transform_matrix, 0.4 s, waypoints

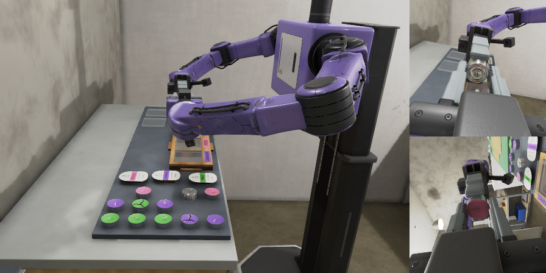R 458 45 187, 0 100 0, 0 0 -100, 35. L 458 73 188, 1 -100 0, -100 -1 0, 35. Base. Camera 493 1081 454, -10 -93 -36, -100 9 4
right matrix: 1.000 0.001 -0.002 0.458 0.002 -0.003 1.000 0.045 0.001 -1.000 -0.003 0.187; gripper: 0.035
left matrix: -0.001 -1.000 0.006 0.458 0.000 -0.006 -1.000 0.073 1.000 -0.001 0.000 0.188; gripper: 0.035
base: 0.000 0.000 0.000

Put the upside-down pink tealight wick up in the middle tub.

right matrix: 1.000 0.000 -0.002 0.459 0.002 -0.004 1.000 0.045 0.000 -1.000 -0.004 0.187; gripper: 0.033
left matrix: -0.001 -1.000 0.005 0.458 0.002 -0.005 -1.000 0.073 1.000 -0.001 0.002 0.189; gripper: 0.046
